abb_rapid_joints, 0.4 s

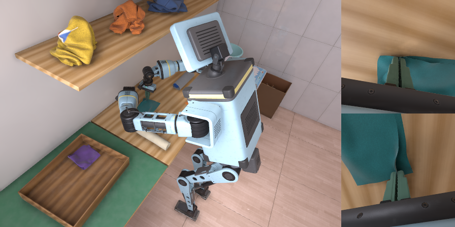R joints 99 19 -87 67 -102 80 130, 587 -119 23, -4 4 -100, 99 14 -3, 2. L joints 100 20 -92 73 79 -76 57, 569 96 19, 0 -6 -100, 4 -100 5, 2. Torso joints 399. Base. Camera -138 975 1149, 31 -65 -69, -85 -51 10
T_ROB_R: MoveAbsJ [99.2,19.2,-87.3,67.0,-101.5,80.2,130.0], vmax, fine, tool0;
T_ROB_R: g_MoveTo 1.9;
T_ROB_L: MoveAbsJ [100.5,19.8,-91.6,73.2,78.6,-76.0,57.1], vmax, fine, tool0;
T_ROB_L: g_MoveTo 2.1;
Set_torso [398.7];
Set_base [0.0,0.0,0.0];

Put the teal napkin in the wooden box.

T_ROB_R: MoveAbsJ [98.9,18.5,-87.5,65.4,-101.7,79.7,129.1], vmax, fine, tool0;
T_ROB_R: g_MoveTo 0.1;
T_ROB_L: MoveAbsJ [100.3,18.9,-91.7,71.7,78.4,-76.3,58.0], vmax, fine, tool0;
T_ROB_L: g_MoveTo 0.0;
